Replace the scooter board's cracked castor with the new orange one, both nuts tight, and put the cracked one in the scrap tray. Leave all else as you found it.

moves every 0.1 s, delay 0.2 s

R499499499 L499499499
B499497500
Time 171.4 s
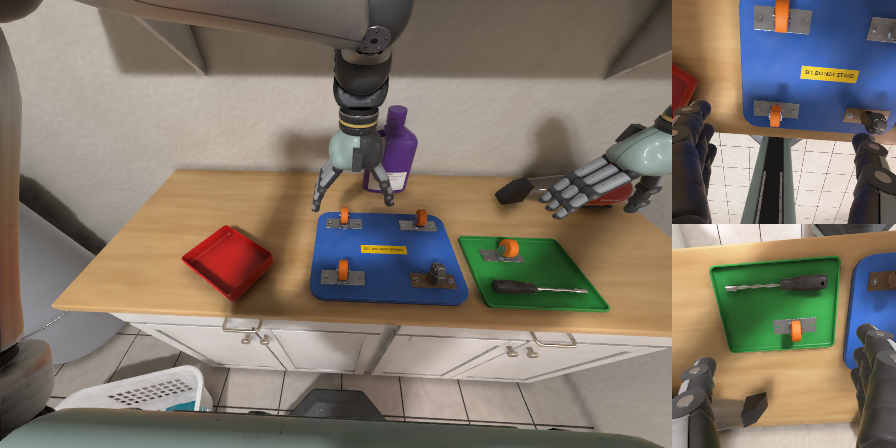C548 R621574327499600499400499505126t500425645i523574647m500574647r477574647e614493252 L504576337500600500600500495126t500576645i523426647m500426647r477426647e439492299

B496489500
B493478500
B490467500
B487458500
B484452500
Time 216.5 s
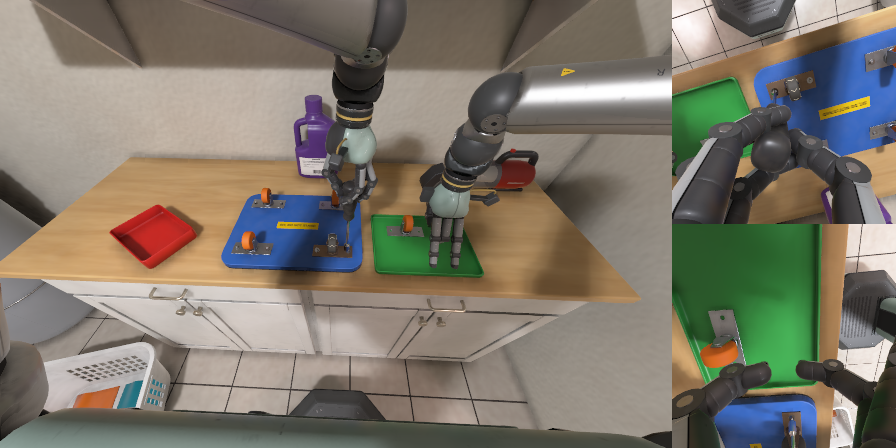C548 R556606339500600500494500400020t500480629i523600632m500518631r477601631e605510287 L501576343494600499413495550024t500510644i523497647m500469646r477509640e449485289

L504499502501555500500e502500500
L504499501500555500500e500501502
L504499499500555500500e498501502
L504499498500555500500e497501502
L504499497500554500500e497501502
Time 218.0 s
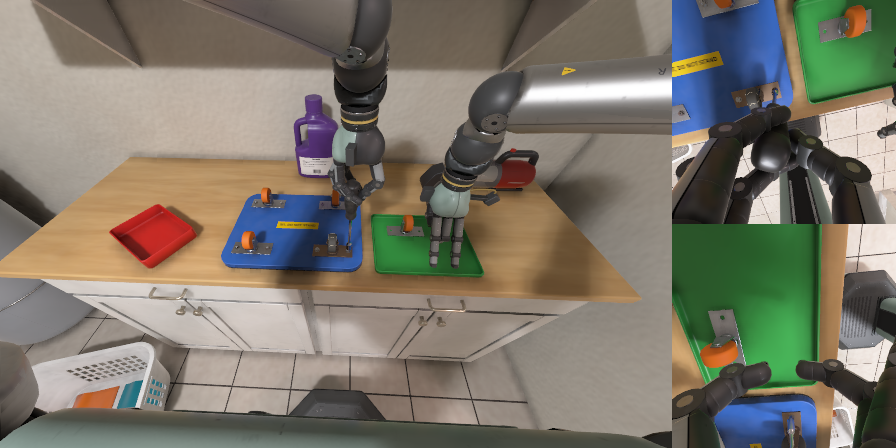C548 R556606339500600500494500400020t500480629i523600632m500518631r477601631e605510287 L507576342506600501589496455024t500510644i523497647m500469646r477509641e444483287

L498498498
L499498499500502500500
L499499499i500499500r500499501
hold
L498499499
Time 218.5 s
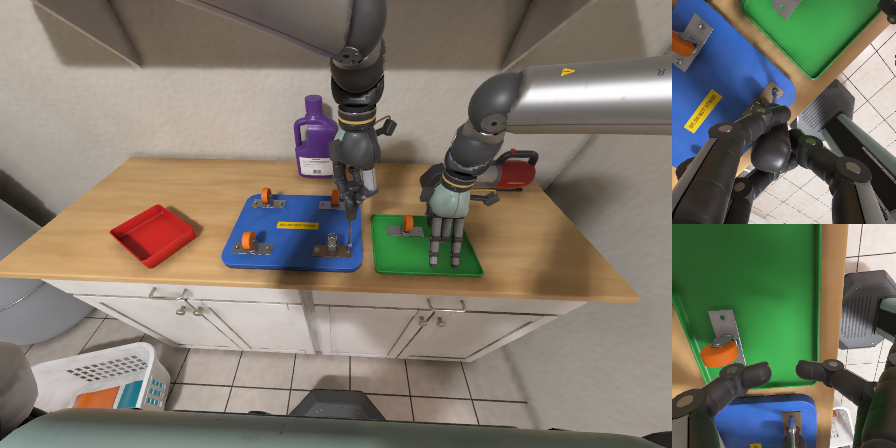C548 R556606339500600500494500400020t500480629i523600632m500518631r477601631e605510287 L506576340505600498557496418024t500510644i523497647m500469646r477509641e444483288

L497498499
L497499499
hold
L498500499
L499501499
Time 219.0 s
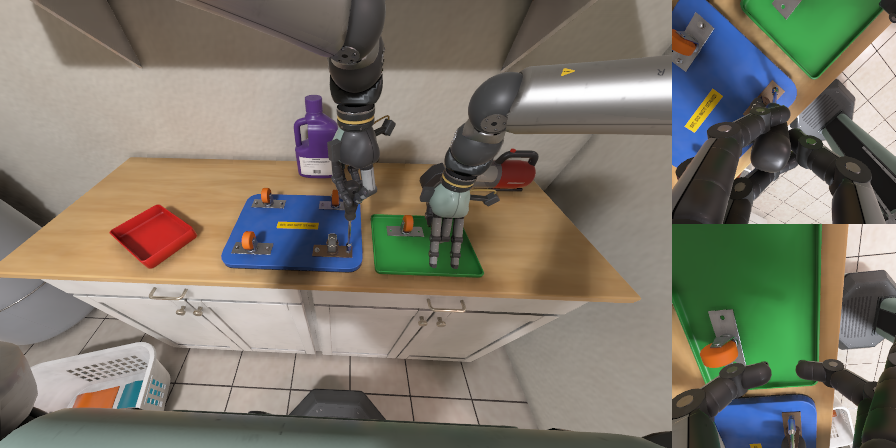C548 R556606339500600500494500400020t500480629i523600632m500518631r477601631e605510287 L506576340505600498557496418024t500510644i523496647m500469646r477509641e444483288

L499503499
L499504499500499499500
L499503499500490499500
L500503500500479500500
L501503501500463500500
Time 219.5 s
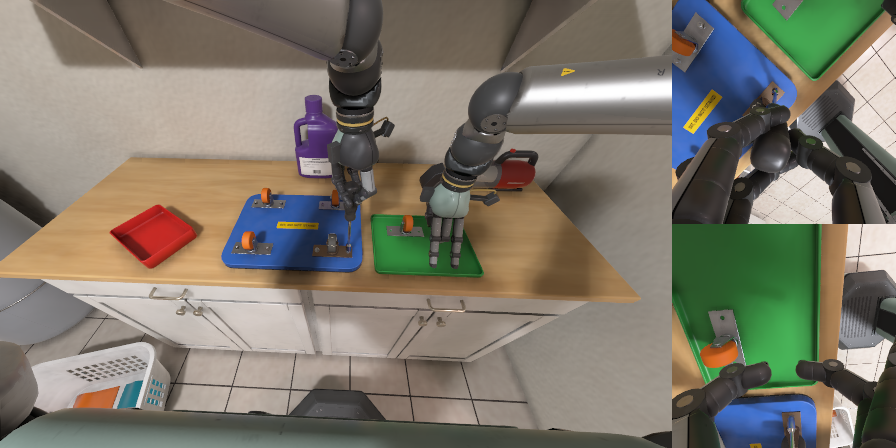C548 R556606339500600500494500400020t500480629i523600632m500518631r477601631e605511287 L506577341506600499559495419024t500510644i523496647m500469646r477509641e443483288

L501503502500450500500
L500503503499443500500
L500503504499442500500
L499503504500442500500
L498503503500443500500
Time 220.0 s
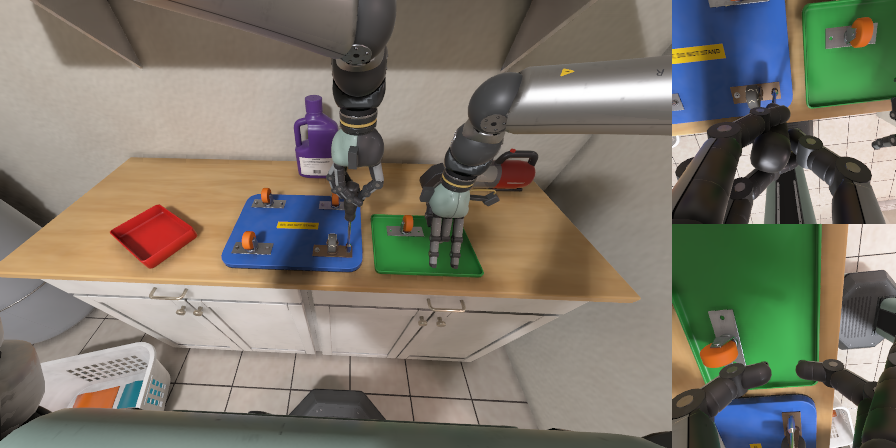C548 R556606340500600500494500400020t500480629i523600632m500518631r477601631e605511287 L507577342505600503599495487024t500510644i523496647m500469646r477509641e441486293

L496503503500442500500
L495503503500442500500e506511510
L495503502500443500500e507510509
L495503501500442500500e508507505
L494503500500442500500e509502501
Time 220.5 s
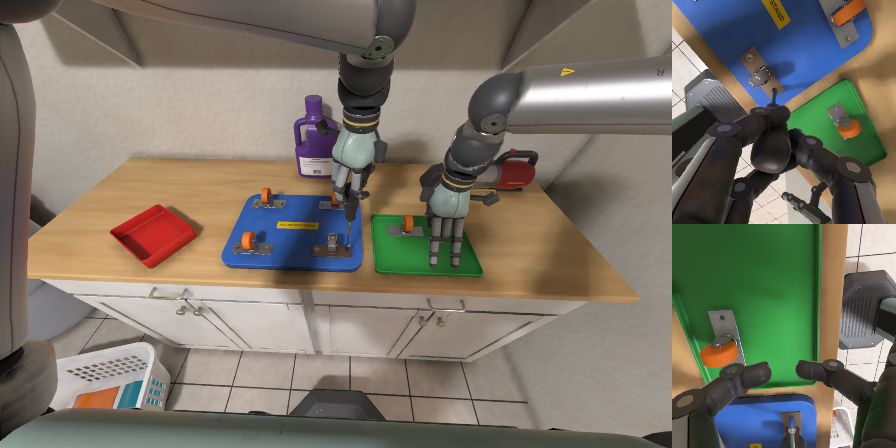C548 R556606339500600500494500400020t500480629i523600632m500518631r477601631e605510287 L506577345499600506559495581024t500510644i523496647m500469646r477509641e443492299

L493503499500442500500e509500499
L493503498500442500500e507501501
L493503497500442500500e505502501
L494503497500443500500t500485493r500499500e504501500
L495503496500442500500e502501501
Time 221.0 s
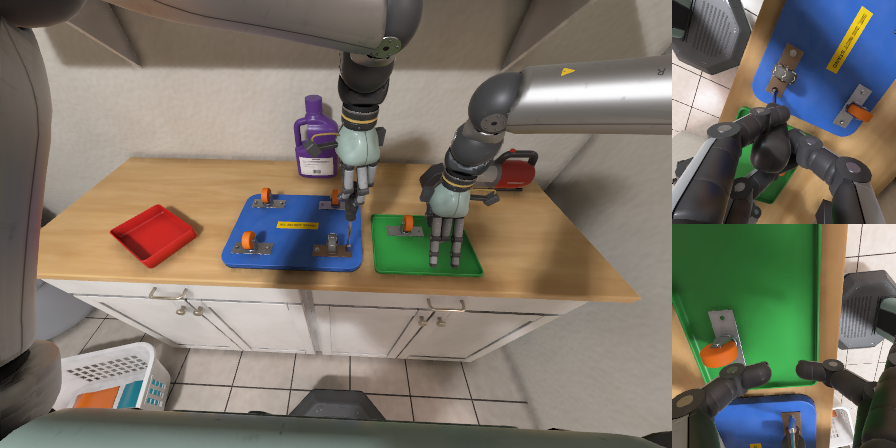C548 R556606339500600500494500400020t500480629i523600632m500518631r477601631e605511287 L503577345495600502457496590024t500510644i523496647m500469646r477509641e446492299

L496503495500442501500e500503504
L496503494499443500500e497504504
L497503493500443500500e494505505
L498503493500445501500e494506506
L499503494499446500500e492509509
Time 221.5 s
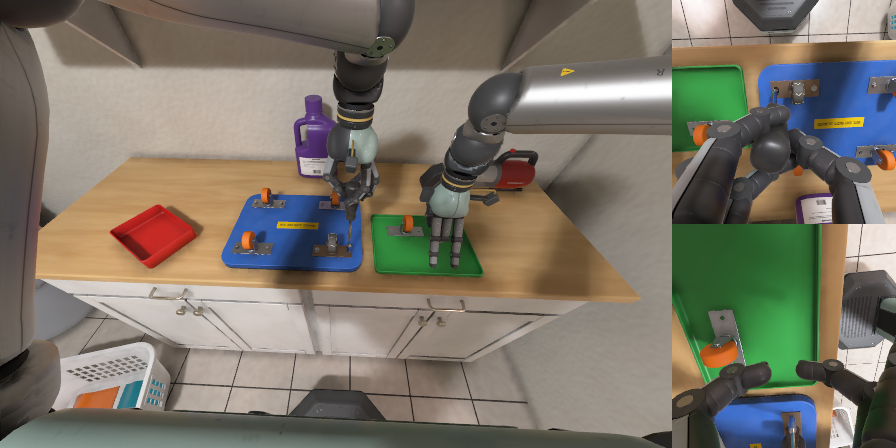C548 R556606339500600500494500400020t500480629i523600632m500518631r477601631e605510287 L502577343496600496400496506024t500510644i523496647m500469646r477509641e445492299

L500503495500445500500e491507507
L501503495500444500500e491508508
L502503495499444500500e491512511
L501501496499464500500e495507506
L499500498500490500500e502496497
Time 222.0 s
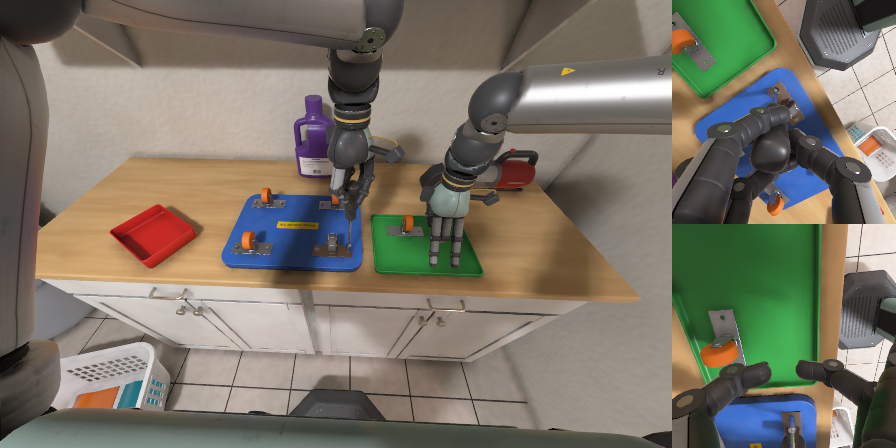C548 R556606339500600500494500400020t500480629i523600632m500518631r477601631e605510287 L503577341501600495442496418024t500510644i523496647m500469646r477509640e440495302

L498498499500503500500
L498496498500504500500
L498496499500513500500
L497497500500528500500
L496498502500541500500e514490489
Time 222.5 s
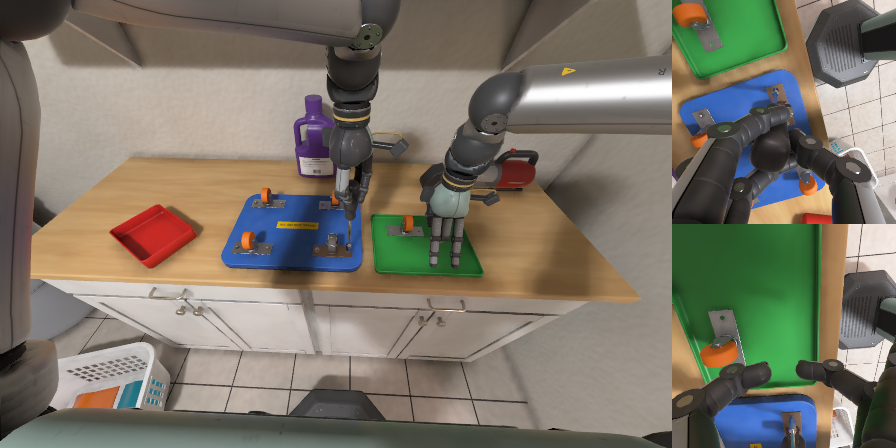C548 R556606339500600500494500400020t500480629i523600632m500518631r477601631e605510287 L503576340502600494455496411024t500510644i523496647m500469646r477509641e439494301

L496499502500549500500e515490489
L497499502500554500500
L498499503501556500500
L498499504501555500500
L499499503500554500500
